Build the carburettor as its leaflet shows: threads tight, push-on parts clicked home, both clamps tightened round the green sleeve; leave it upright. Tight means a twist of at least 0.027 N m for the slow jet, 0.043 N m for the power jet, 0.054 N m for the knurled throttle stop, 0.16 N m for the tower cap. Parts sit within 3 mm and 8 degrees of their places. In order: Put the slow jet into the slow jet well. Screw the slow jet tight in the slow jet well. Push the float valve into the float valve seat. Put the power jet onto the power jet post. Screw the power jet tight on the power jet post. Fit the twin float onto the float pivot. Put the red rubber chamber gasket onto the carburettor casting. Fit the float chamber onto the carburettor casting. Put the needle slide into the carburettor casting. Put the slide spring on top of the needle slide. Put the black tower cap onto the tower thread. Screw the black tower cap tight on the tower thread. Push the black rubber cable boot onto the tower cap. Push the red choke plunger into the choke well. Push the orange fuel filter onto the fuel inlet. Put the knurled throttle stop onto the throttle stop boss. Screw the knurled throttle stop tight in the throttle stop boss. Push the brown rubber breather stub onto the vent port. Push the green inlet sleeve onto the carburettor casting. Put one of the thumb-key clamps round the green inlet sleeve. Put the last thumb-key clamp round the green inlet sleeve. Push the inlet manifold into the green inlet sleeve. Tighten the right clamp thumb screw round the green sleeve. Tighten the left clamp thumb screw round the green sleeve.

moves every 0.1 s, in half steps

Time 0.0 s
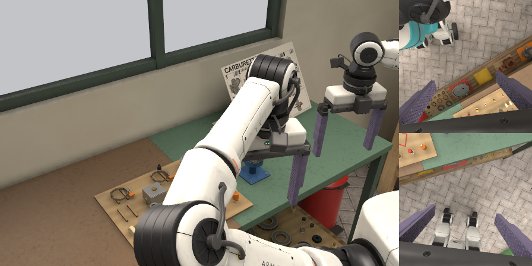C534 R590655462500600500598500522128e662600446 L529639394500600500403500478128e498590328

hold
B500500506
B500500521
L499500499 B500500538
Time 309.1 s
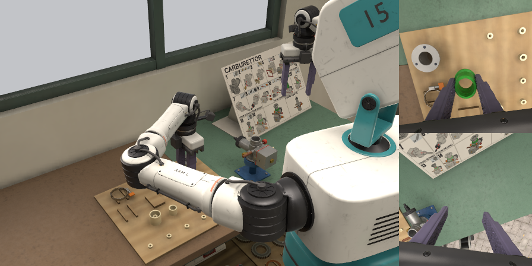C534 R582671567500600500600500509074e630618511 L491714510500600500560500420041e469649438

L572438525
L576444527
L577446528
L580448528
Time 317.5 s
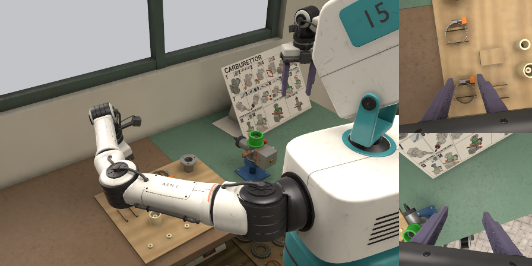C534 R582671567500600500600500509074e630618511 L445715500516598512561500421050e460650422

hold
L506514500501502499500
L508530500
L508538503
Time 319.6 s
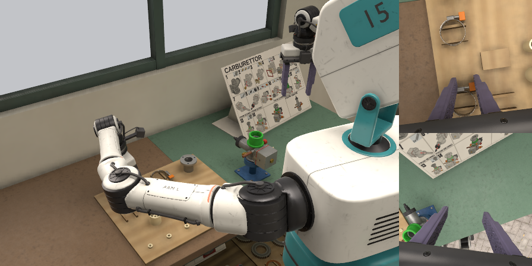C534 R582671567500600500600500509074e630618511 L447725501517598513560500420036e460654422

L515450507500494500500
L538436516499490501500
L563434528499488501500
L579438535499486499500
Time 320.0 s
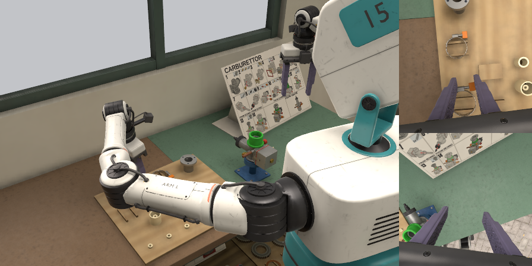C534 R582671567500600500600500509074e630618511 L455713505515598514566501425036e460650422

L586446537499486499500
L590450539500488500500
L591454537500488500500
L591456537499488499500
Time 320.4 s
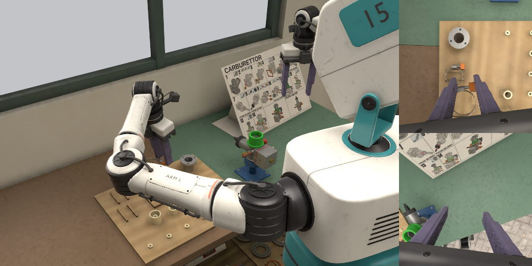C534 R582671567500600500600500509074e630618511 L475701514513598515573500432036e463646429

L593458539499488499500
L593460539500488500500
L594460537501488499500
L594462537501488499500
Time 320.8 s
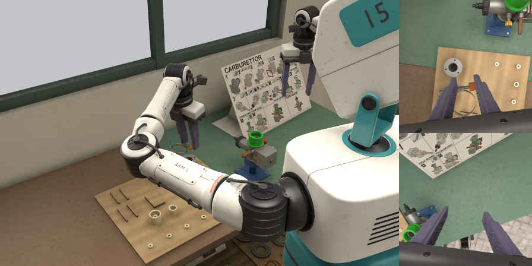C534 R582671567500600500600500509074e630618511 L495692522512598516579500439036e470643440

L594462537500488500500
L595464536500486500500
L597466534500486500500
L597468534500486500500
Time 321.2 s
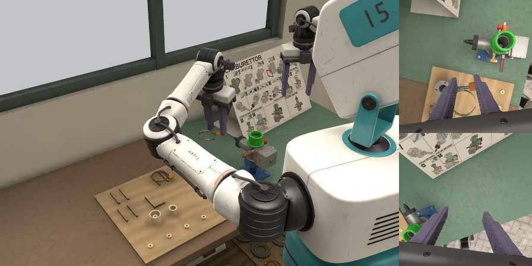C534 R582671567500600500600500509074e630618511 L517684530511598517585500448036e481638452

L598470536503484500500
L600472535503484500500
L598480533501482499500
L597496532501478499500
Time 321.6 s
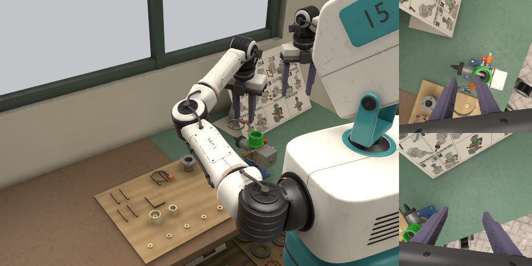C534 R582671567500600500600500509074e630618511 L539678538509598518591500459036e498632462

L589516526503476500500
L556532515503482500500
L521540507501490499500
L504526501
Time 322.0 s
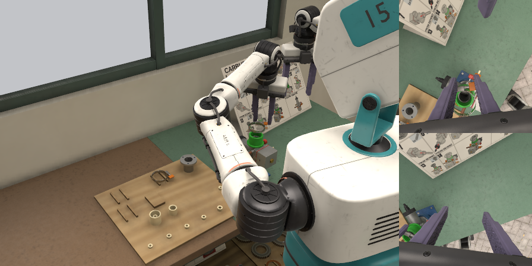C534 R582671567500600500600500509074e630618511 L552684542506598520596500472036e508634466

hold
L500500500
hold
hold
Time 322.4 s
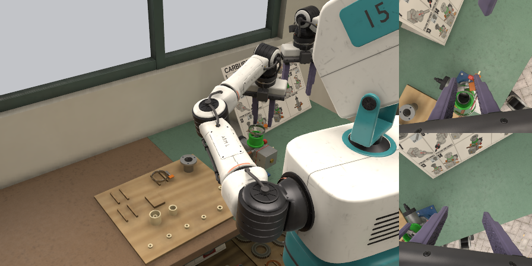C534 R582671567500600500600500509074e630618511 L552685542506598520596499472036e508635466

L499508499
L499518499501500501500
L500526500
L500530500
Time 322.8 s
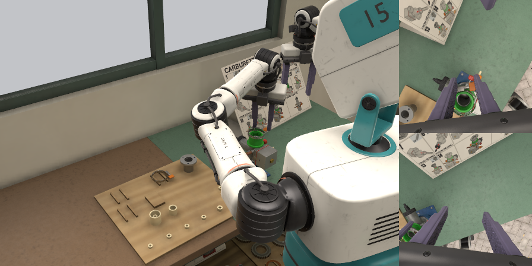C534 R582671567500600500600500509074e630618511 L552690542506598521596500472036e507637466

L500530500
L500528500
L500522500
L500514500
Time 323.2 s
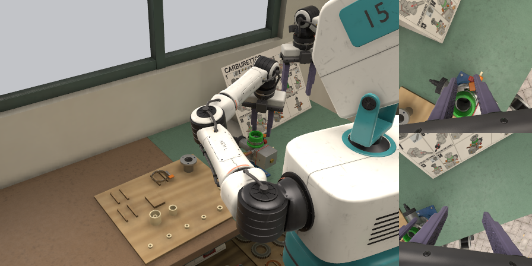C534 R582671567500600500600500509074e630618511 L552695542506598521596500472036e506640466

hold
hold
L500500500
hold
L500500500500500500512
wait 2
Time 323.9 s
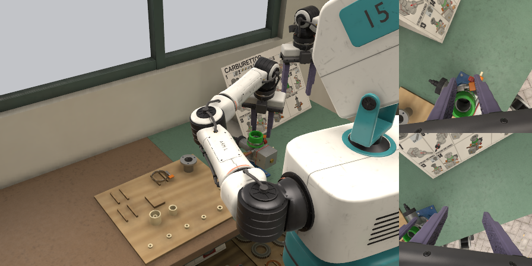C534 R582671567500600500600500509074e630618511 L552696542506598521596500472047e506640466

hold
L500496500
L500478500
L499456499500502500500
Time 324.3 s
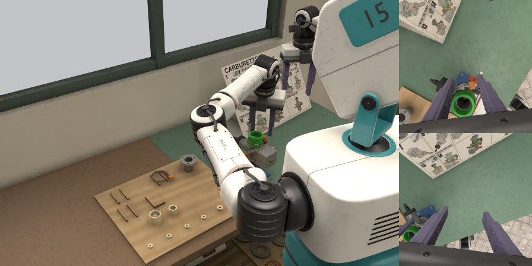C534 R582671567500600500600500509074e630618511 L552692542506598521596500472048e506639466

L489444497499506501500
L473446492496512504503
L442466486494518506500
L414490480494522506500
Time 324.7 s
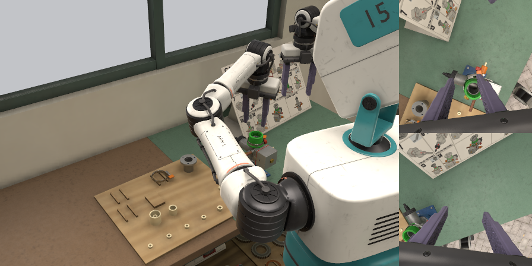C534 R582671567500600500600500509074e630618511 L545683540505598518593502464048e504633465

L400510477494522506500
L400520477493520504500
L403528477493520504500
L404530475494518506500
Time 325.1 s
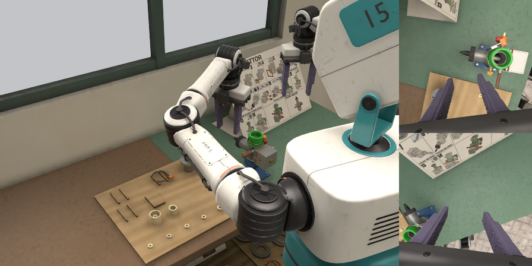C534 R582671567500600500600500509074e630618511 L520688534504599512585503447051e491635459

L404532475494518506500
L404536478493518504500
L406540480493516504500
L407542478494516503500
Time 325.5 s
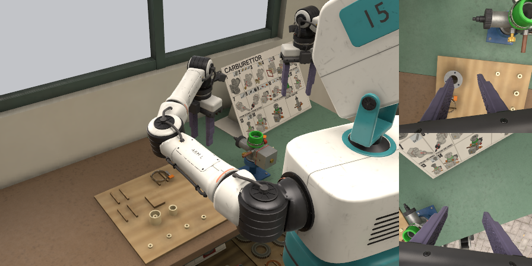C534 R582671567500600500600500509074e630618511 L499696529502600507577503436051e482639452

L410544478494518503500
L411548480496518504500
L420556480493520504500
L430560482493520504500
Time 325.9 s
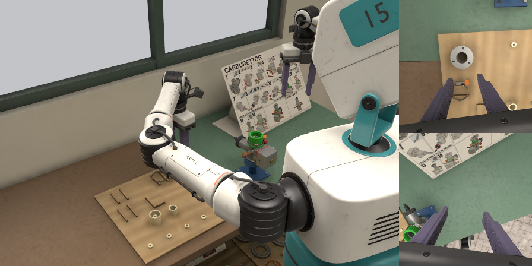C534 R582671567500600500600500509074e630618511 L482706525501600503568501427051e477643448

L455554491496516504500
L479544495497510503500
L494524497
hold
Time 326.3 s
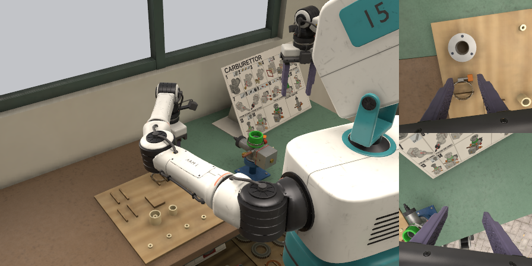C534 R582671567500600500600500509074e630618511 L476715523500600500562500421051e477647448

hold
hold
hold
L500516503500502500500
L500532503500504500500
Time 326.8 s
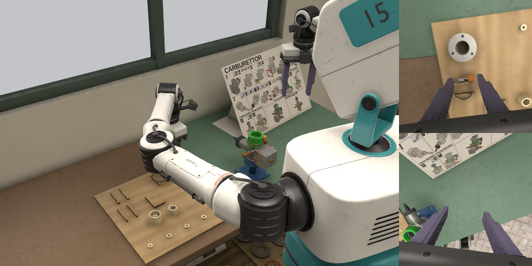C534 R582671567500600500600500509074e630618511 L476716523499600500561500421051e477647448

L500540503
L500538503501502499500
L500530500
L500522500500500500500
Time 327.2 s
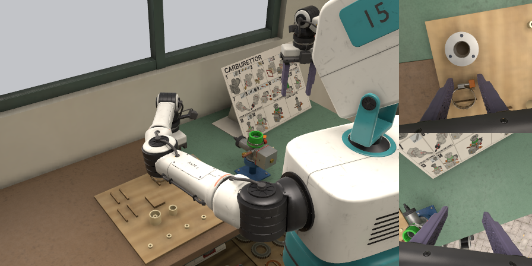C534 R582671567500600500600500509074e630618511 L476724523500600500560500420051e478651448

hold
L500502500
L500500500
L500500500500500500460
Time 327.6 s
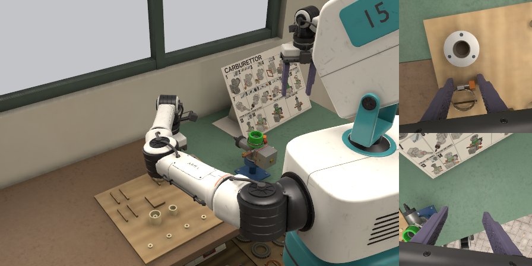C534 R582671567500600500600500509074e630618511 L476726523500600500560500420051e479652449

L500500500500500500460
L500500500500500500460
L500500500500500500460
L500500500500500500490
L500500500500500500490
L500500500500500500490
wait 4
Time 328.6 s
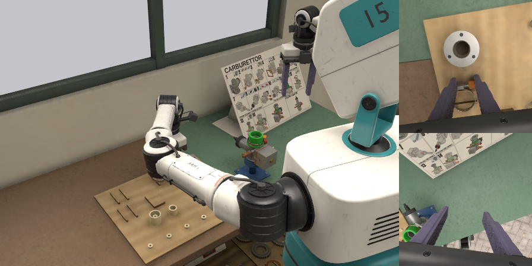C534 R582671567500600500600500509074e630618511 L476726523500600500560500420036e479652449

L500478500500504500500
L503452500500512500500
L516428499500524500500
L530416499499534499500
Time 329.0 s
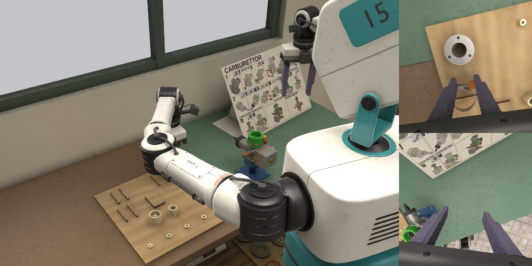C534 R582671567500600500600500509074e630618511 L477716523500600501552501414036e477648448

L547414500499542499500
L561420500500548500500
L574428499500550500500
L581436497499550499500
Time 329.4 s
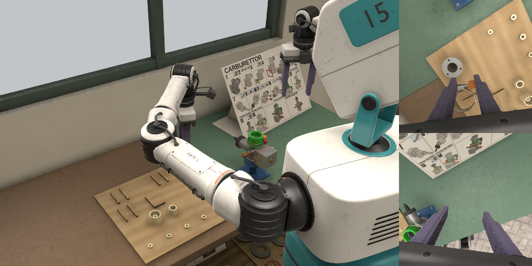C534 R582671567500600500600500509074e630618511 L490698523500600501519501402036e478640449

L585446499499550499500
L589452500500550500500
L591456499500550500500
L595462498500550500500
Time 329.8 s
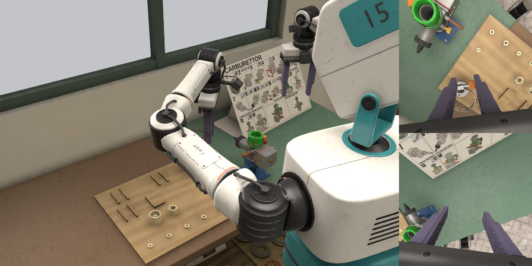C534 R582671567500600500600500509074e630618511 L510687523500600501480501402036e484634454

L596468496500550500500
L598472498499552499500
L599476499499552499500
L599484499500550500500
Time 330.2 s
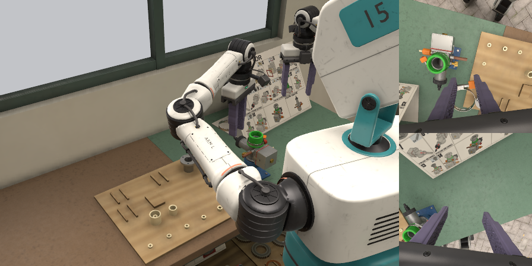C534 R582671567500600500600500509074e630618511 L529681523500600500447500415036e494631460

L593500499500542500500
L585514499501534499500
L555528500501520499500
L524534499
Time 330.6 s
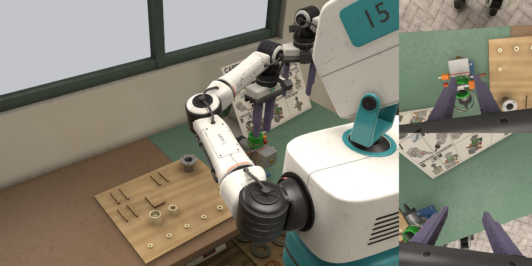C534 R582671567500600500600500509074e630618511 L549683523500600500424500435036e504631464

L508524500
hold
hold
hold
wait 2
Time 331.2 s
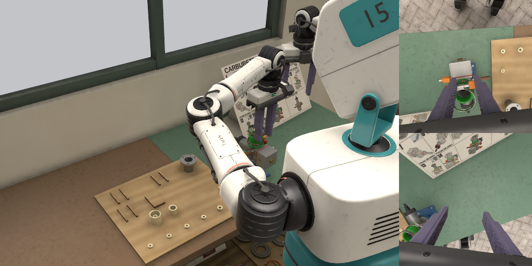C534 R582671567500600500600500509074e630618511 L550686523500600500424500435036e504633465

L497498500
hold
hold
hold
L501506499
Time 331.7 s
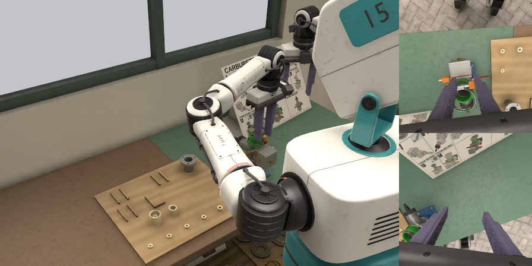C534 R582671567500600500600500509074e630618511 L550686523500600500424500435036e504633465

L501514499499502501500
L501522499
L501524499
L500524500
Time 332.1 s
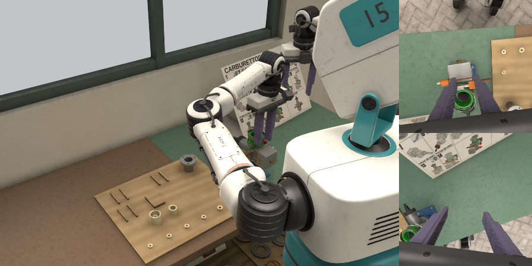C534 R582671567500600500600500509074e630618511 L550691522500600500424499435036e504635465

L499520501
L500514500
L500510500
L500506500
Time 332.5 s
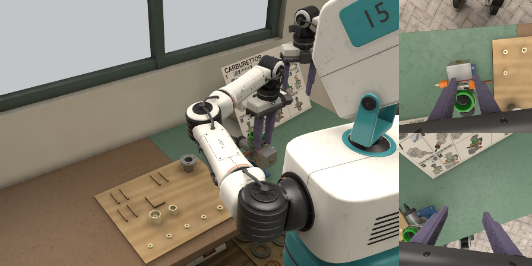C534 R582671567500600500600500509074e630618511 L550694522500600500424499435036e504637465

hold
hold
L500500500500500500512
hold
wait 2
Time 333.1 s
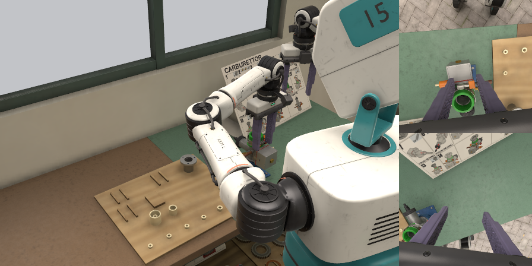C534 R582671567500600500600500509074e630618511 L550694522500600500424500435048e503637465

hold
hold
L500496500
L500476500
L496454501501502499524
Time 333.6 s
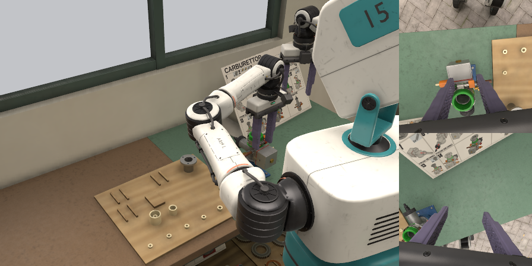C534 R582671567500600500600500509074e630618511 L550692522500600500424500435048e504636465

L472448502503510500500
L440454507504518501500
L415472512504520501500
L399492514504520501500
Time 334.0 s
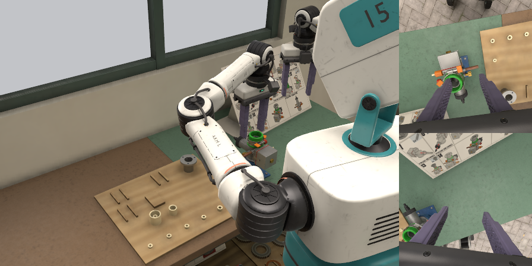C534 R582671567500600500600500509074e630618511 L538682524499600503417501444070e497631462

L394508513504520501500
L394516513503518503500
L395524515503518503500
L399532516504518504500
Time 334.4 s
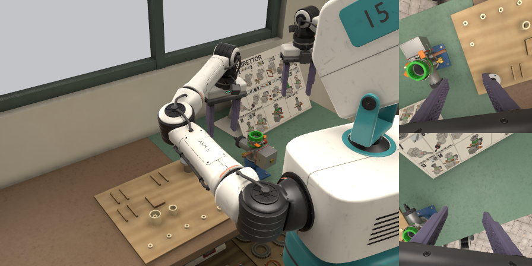C534 R582671567500600500600500509074e630618511 L515685527499600505410501457072e487633456

L402542516504516504500
L409554515504516501500
L425568514504516501500
L442578514504516504500
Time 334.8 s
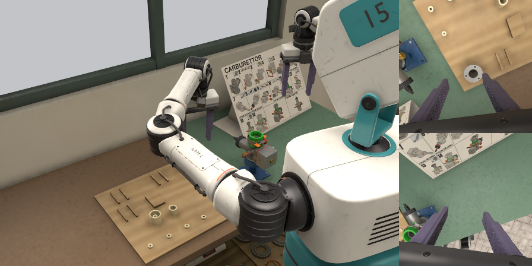C534 R582671567500600500600500509074e630618511 L495697530498600508405501469072e481639452

L467568512503510503500
L487550507503506503500
L499526504
hold
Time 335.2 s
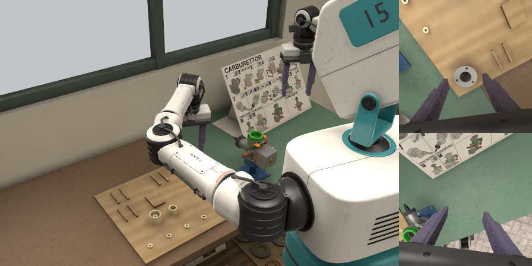C534 R582671567500600500600500509074e630618511 L491709532497600510403500475072e480644451

L500500500
L500500500
L500504500
L500516503
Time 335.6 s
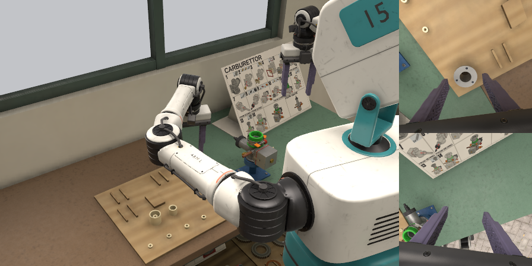C534 R582671567500600500600500509074e630618511 L491710532497599510403500475072e480644451

L499530504
L499536504
L500536506
L500530503
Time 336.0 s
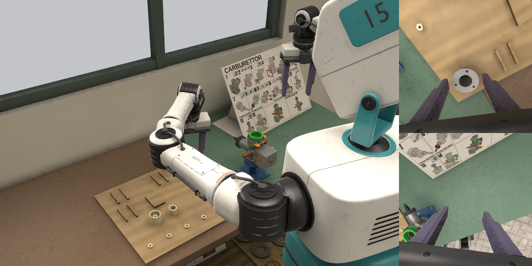C534 R582671567500600500600500509074e630618511 L490717533497599510403500475072e482647452

L499520501
L499510501
L500504500
hold
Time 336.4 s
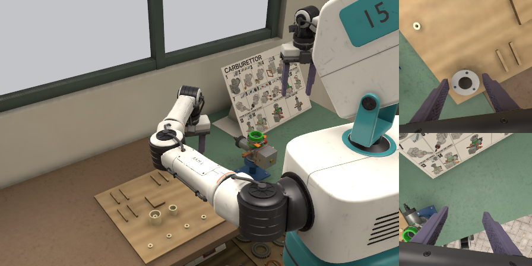C534 R582671567500600500600500509074e630618511 L490719533497599510403500475072e482649452

L500500500500500500460
L500500500500500500460
L500500500501500499460
hold
L500500500500500500490
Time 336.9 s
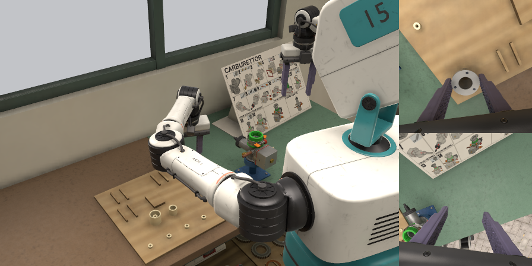C534 R582671567500600500600500509074e630618511 L490719533498599511403500475057e482649452

L500500500499500501490
L500500500499500501490
hold
hold
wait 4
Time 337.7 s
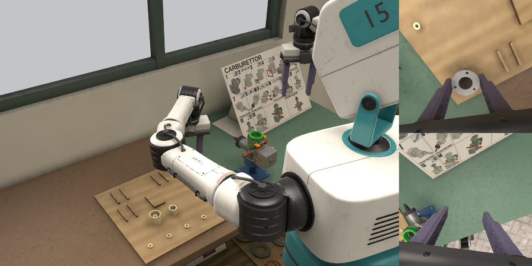C534 R582671567500600500600500509074e630618511 L490719533497599510403500475057e482649452

L501474501500496500500
L506446500500492500500
L518422499499484499500
L533410499499478499500
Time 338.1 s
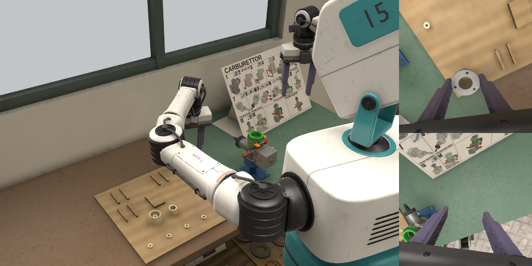C534 R582671567500600500600500509074e630618511 L492709533497599510405500468057e482644452

L551410498500474500500
L565416498500470500500
L575424497497468500500
L582432499497470500500
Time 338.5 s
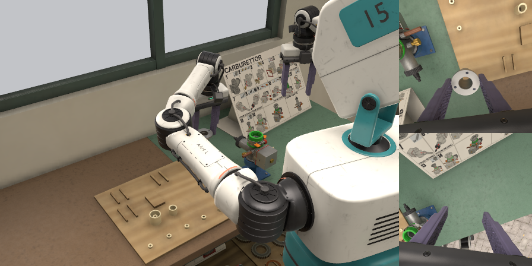C534 R582671567500600500600500509074e630618511 L506690533495600508415500448057e487635456

L586440497500470500500
L591446496500468500500
L595452498500466500500
L598458498500466500500
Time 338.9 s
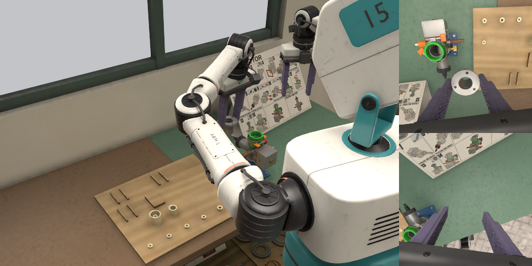C534 R582671567500600500600500509074e630618511 L526678532492599507430499429057e499628462

L598470498500468500500
L592486498500472500500
L565510498501484499500
L533528499
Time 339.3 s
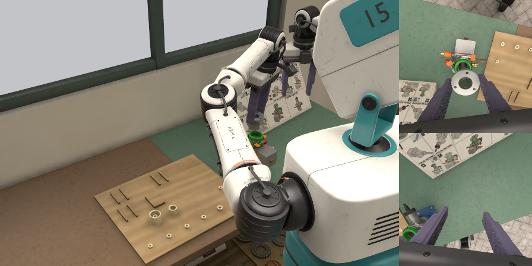C534 R582671567500600500600500509074e630618511 L545675532491599505445499416057e512625466

L508522500
L500508500500500500500
hold
L500500500
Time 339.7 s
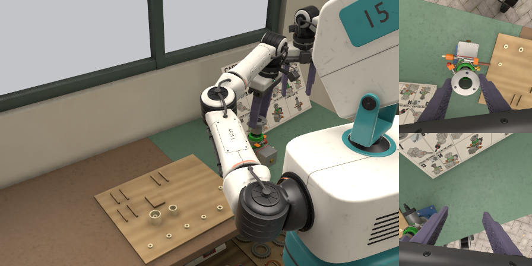C534 R582671567500600500600500509074e630618511 L546678532491599505446500416057e512627466

hold
L500502500
L499504499501502501500
L499506499
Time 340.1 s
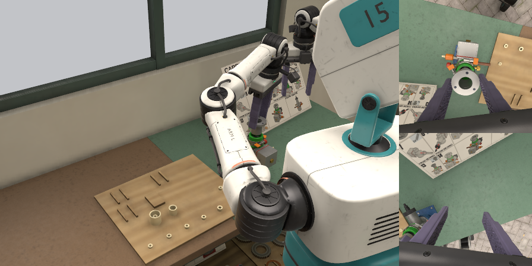C534 R582671567500600500600500509074e630618511 L546679532491599506445500417057e512627466

L500508500500500500500
L500510500
L500508500
L500508500
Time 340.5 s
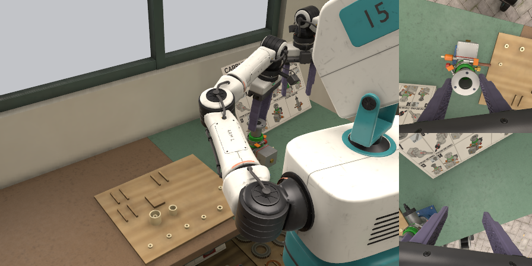C534 R582671567500600500600500509074e630618511 L546681532491599506445500416057e511628466

L500508500
L500510500
L500510500
L500510500
